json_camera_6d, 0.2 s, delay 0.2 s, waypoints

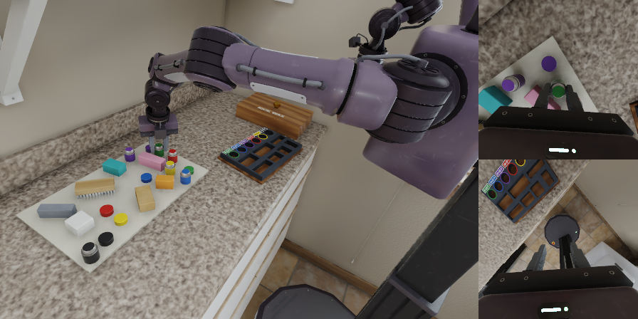R 322 -161 779, -13 80 59, 94 -9 32, 48. L -264 -39 897, -19 69 70, 92 -13 37, 30. Base. Camera 577, 13 -80 -59
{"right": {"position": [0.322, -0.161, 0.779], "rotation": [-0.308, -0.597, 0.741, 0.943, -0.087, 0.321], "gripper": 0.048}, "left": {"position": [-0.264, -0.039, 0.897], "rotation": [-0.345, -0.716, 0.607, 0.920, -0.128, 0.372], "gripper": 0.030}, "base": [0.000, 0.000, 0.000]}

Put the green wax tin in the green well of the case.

{"right": {"position": [0.322, -0.162, 0.779], "rotation": [-0.317, -0.592, 0.741, 0.941, -0.096, 0.326], "gripper": 0.048}, "left": {"position": [-0.220, -0.082, 0.872], "rotation": [-0.196, -0.732, 0.652, 0.966, -0.031, 0.256], "gripper": 0.000}, "base": [0.000, -0.001, 0.001]}
